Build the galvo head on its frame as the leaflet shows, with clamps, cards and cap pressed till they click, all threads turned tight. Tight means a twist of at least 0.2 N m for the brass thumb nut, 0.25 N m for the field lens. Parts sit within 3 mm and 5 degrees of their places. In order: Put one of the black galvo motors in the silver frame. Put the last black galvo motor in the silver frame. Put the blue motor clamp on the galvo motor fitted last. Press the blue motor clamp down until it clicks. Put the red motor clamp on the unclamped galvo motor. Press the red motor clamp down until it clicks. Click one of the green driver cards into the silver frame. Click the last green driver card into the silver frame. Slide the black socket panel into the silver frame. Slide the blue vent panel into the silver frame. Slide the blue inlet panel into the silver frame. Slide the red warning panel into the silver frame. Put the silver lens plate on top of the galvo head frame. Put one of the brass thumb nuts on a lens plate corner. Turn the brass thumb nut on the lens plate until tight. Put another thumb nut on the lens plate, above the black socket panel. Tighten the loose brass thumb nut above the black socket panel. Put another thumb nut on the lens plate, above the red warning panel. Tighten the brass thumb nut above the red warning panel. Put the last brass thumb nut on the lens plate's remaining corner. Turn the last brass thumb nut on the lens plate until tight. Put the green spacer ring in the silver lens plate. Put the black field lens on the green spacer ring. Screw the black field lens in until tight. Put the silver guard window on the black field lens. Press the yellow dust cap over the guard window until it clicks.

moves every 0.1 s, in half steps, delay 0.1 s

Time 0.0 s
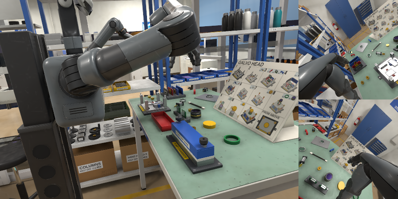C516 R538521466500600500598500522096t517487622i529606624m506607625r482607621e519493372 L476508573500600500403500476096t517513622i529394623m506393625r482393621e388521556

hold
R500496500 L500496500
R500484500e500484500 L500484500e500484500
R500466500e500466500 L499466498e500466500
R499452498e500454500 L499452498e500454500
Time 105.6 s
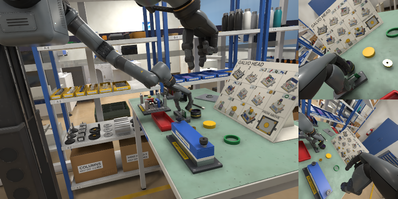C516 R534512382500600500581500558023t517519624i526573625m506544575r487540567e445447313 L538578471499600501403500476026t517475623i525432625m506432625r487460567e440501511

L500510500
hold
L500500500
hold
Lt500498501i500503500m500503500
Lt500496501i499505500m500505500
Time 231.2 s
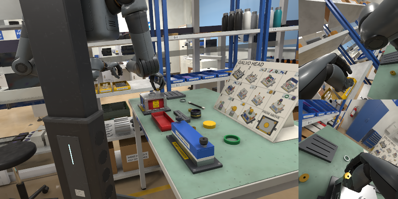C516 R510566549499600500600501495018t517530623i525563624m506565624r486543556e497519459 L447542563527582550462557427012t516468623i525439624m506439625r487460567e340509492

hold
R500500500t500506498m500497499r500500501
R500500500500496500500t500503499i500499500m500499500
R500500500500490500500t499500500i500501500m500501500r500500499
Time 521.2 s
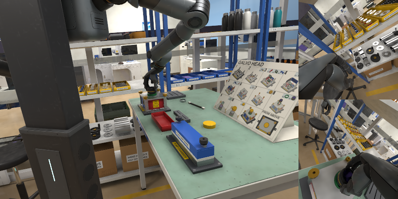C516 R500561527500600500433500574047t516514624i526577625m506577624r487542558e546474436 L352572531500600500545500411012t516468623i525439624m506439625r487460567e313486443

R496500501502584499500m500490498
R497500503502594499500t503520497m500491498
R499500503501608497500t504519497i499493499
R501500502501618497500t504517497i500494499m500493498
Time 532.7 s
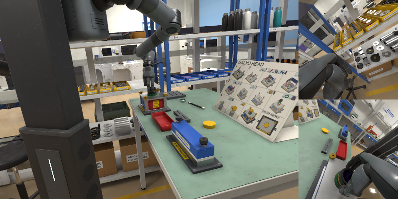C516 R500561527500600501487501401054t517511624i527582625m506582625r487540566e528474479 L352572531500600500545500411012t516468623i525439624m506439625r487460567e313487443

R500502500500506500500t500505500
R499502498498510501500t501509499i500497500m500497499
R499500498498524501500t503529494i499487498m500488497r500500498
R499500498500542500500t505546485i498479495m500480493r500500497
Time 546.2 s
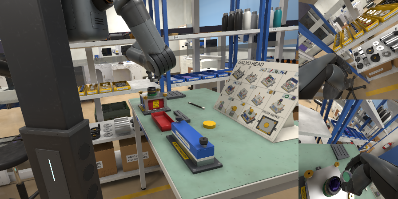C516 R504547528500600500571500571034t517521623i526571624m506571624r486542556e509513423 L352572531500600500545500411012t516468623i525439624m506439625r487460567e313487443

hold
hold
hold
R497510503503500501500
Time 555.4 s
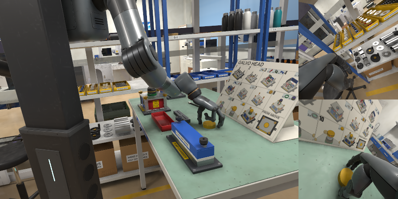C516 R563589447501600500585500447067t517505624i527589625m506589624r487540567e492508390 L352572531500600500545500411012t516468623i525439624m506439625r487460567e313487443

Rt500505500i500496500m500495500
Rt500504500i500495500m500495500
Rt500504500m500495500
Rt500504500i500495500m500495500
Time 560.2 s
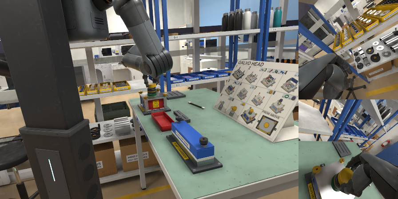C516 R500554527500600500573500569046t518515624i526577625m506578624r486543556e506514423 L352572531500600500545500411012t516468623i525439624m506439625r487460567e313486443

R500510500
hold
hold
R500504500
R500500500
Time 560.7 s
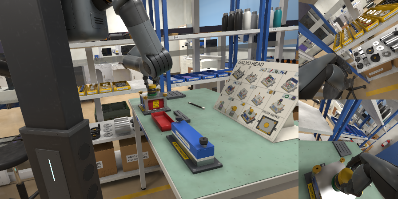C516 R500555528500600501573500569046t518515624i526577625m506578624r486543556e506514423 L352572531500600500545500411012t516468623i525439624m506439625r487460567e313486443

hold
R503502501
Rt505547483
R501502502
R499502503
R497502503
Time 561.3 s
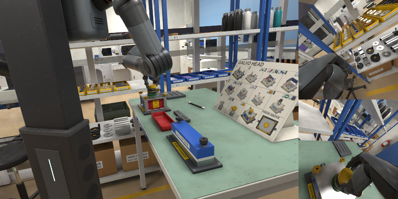C516 R500555528500600500573500569046t518515624i526577625m506578624r486543556e506514423 L352572531500600500545500411012t516468623i525439624m506439625r487460567e313486443

R496502501
R496502499
R497504497
hold
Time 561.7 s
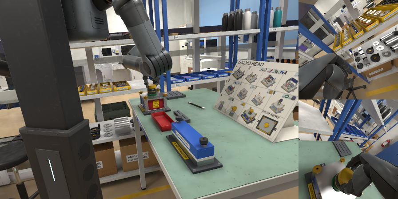C516 R500555528500600500573500569046t517515624i526577625m506579624r486543556e506514423 L352572531500600500545500411012t516468623i525439624m506439625r487460567e313486443

R501504496
hold
R503504497
R504504499
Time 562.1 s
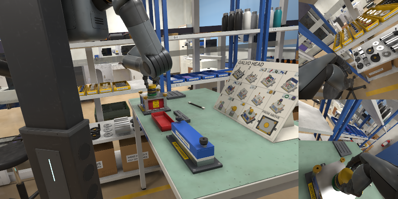C516 R500555527500600501573500569046t517515624i526577625m506579624r486543556e506514422 L352572531500600500545500411012t516468623i525439624m506439625r487460567e313486443

R504504501
hold
R503504501
R501504502
R500506500
hold
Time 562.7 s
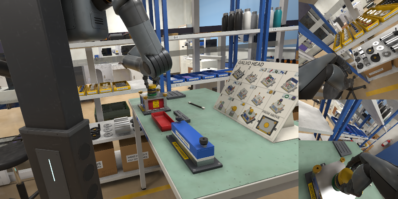C516 R500555528500600500573500569046t517515624i526577625m506578624r486543556e506514423 L352572531500600500545500411012t516468623i525439624m506439625r487460567e313486443

hold
R500502500
R500500500
R504500501
R507502502
R506502505
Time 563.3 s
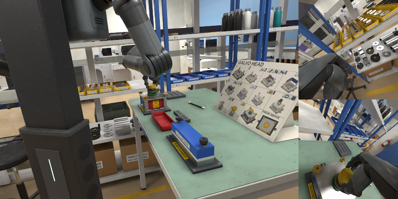C516 R500555527500600500573500569046t517515624i526577625m506578624r486543556e506514422 L352572531500600500545500411012t516468623i525439624m506439625r487460567e313486443

R504502505
R502502506
R500502506
R497502505
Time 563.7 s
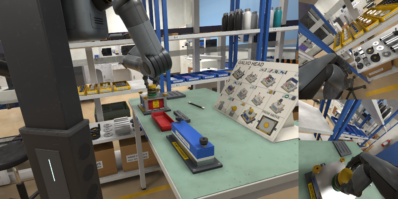C516 R500555528500600500573500569046t517514624i526577625m506578624r486543556e506514423 L352572531500600500545500411012t516468623i525439624m506439625r487460567e313486443

R495502504
R496502501
R497502499
R499502496e506498498
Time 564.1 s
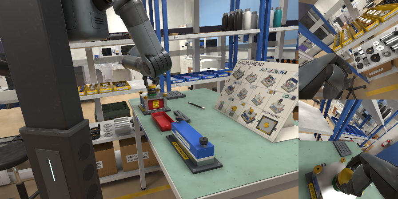C516 R500555528500600500573500569046t517515624i526577625m506578624r486543556e506514423 L352572531500600500545500411012t516468623i525439624m506439625r487460567e313486443

R498502494e507498496
R501500496
R503500495
R505500496
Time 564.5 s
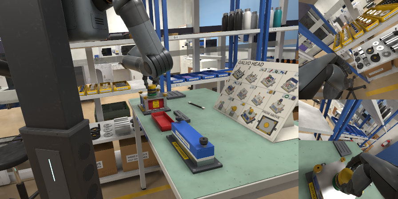C516 R500556527500600500573500569046t517515624i526577625m506578624r486543556e507514422 L352572531500600500545500411012t516468623i525439624m506439625r487460567e313487443

R506500498
R506500498
R506500500
R507500502
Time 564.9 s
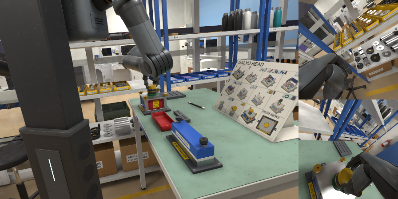C516 R500556527500600500573500569046t517515624i526577625m506578624r486543556e507514422 L352572531500600500545500411012t516468623i525439624m506439625r487460567e313486443

R506500505
R503500503
R501500502
R501502502
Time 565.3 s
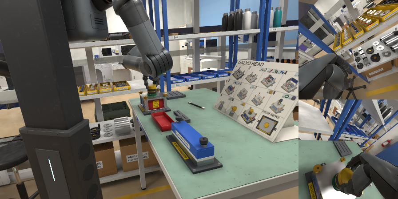C516 R500556527500600500573500569046t518514624i526577625m506578624r486543556e507514423 L352572531500600500545500411012t516468623i525439624m506439625r487460567e313486443

hold
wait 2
R502502499
R502506499
R502512499
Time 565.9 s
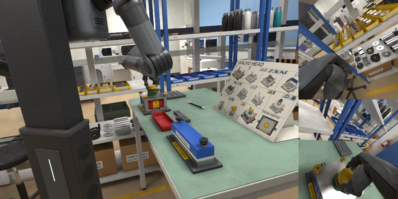C516 R500556528500600500573500569046t518514624i526577625m506578624r486543556e506514423 L352572531500600500545500411012t516468623i525439624m506439625r487460567e313486443

R502516499
R502522499
R503528501
R502530499
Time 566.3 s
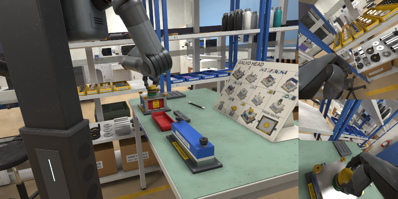C516 R500557528501600502573499569046t518514624i526577625m506578624r486543556e506514422 L352572531500600500545500411012t516468623i525439624m506439625r487460567e313486443

R502530499t504548482
hold
R502530499
hold
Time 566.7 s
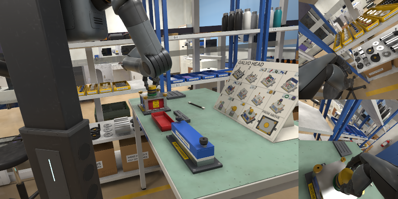C516 R500557528501600502573498569046t517514623i526576624m506577624r486543556e506514422 L352572530500600500545500411012t516468623i525439624m506439625r487460567e313486443

hold
R502520499
R504512499
R502504499
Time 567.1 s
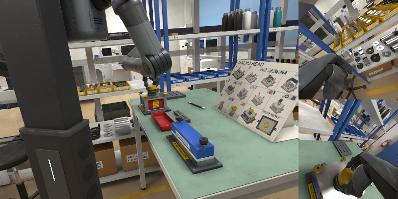C516 R500557528501600502573498568046t516514623i526576624m506577624r486543556e506514423 L352572530500600500545500411012t516468623i525439624m506439625r487460567e313487443

R502496499
R502496499
R502496499
hold
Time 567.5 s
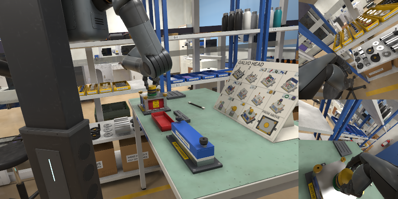C516 R500557528500600501573499568046t516514623i526576624m506577624r486543556e506514422 L352572531500600500545500411012t516468623i525439624m506439625r487460567e313487443

hold
R502498499t502526495i499488498m500488497
Rt501500500i500499500m500499500
Rt500499500i500501500m500501500
Rt500499500i500502500m500502500
R500498500t499499500i500502500m500502500
R500496500t500499500i500503500m500502500
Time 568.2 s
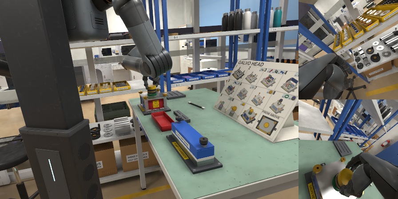C516 R500556528500600501573499569052t517510623i526578625m506579624r486543556e506514422 L352572531500600500545500411012t516468623i525439624m506439625r487460567e313486443

R500490500t500493499i501508500m500508500r500498504
R500482500i501508500m500509500r500497506
R500468500t500496500i500505500m500506500r500498508
R500460500t500501500m500501500e509496508
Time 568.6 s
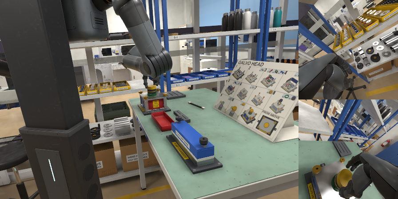C516 R500555528500600500573500569060t516507623i527583625m506584624r487542558e506514423 L352572531500600500545500411012t516468623i525439624m506439625r487460567e313486443

R500472500t500503501r500500504
R500490500r500500503
hold
hold
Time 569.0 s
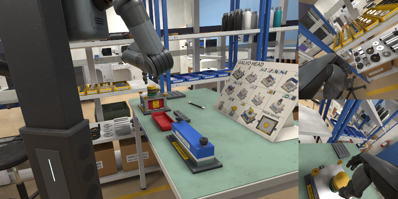C516 R500549528500600500573500569064t516506624i527586625m506587624r487540566e507514424 L352572531500600500545500411012t516468623i525439624m506439625r487460567e313486443

R500494500
R500486500
R500472500
R500460500
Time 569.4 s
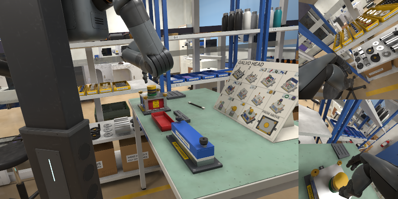C516 R500547528500600500573500569063t516507624i527586625m506587624r487540567e507514424 L352572531500600500545500411012t516468623i525439624m506439625r487460567e313486443

R500450500
R500450500
R500468500
hold
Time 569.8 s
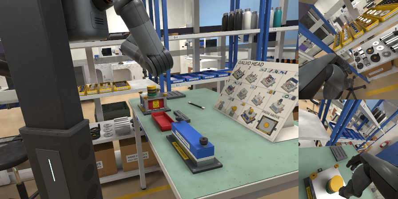C516 R500537528500600501573500569063t516507624i527586625m506587624r487540567e507514426 L352572531500600500545500411012t516468623i525439624m506439625r487460567e313486443

hold
R500500500
hold
hold
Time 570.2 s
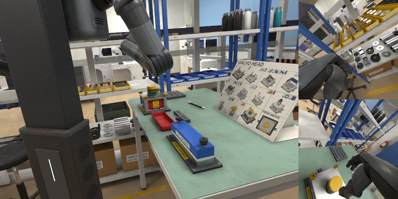C516 R500536528500600500573500569063t516507624i527586625m506587624r487540567e507514427 L352572531500600500545500411012t516468623i525439624m506439625r487460567e313486443

hold
hold
hold
hold
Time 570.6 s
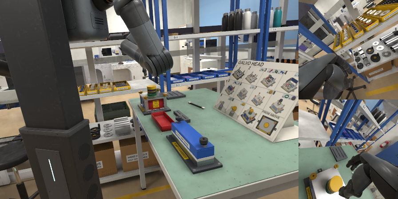C516 R500536528500600500573500569063t516507624i527586625m506587624r487540567e507514427 L352572531500600500545500411012t516468623i525439624m506439625r487460567e313486443

done
